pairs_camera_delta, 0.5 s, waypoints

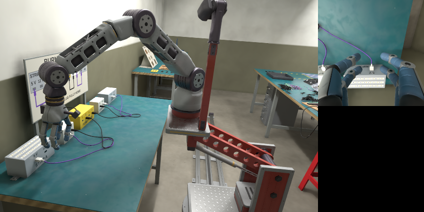R -375 129 849, -11 93 35, -15 34 -93, 46, tips 19 -31 147, 18 30 147, -18 30 147, -18 -31 147. Base. Camera 570, 6 -94 -34

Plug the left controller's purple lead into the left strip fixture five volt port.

position x=+42 y=-21 z=-14 rotation rx=-1.0 ry=+0.7 rz=-2.2 grip=+9 thumb thumb_x=+0 thumb_y=-4 thumb_z=+0 index index_x=+0 index_y=+5 index_z=+0 middle middle_x=+0 middle_y=+5 middle_z=+0 ring ring_x=+0 ring_y=-5 ring_z=+0
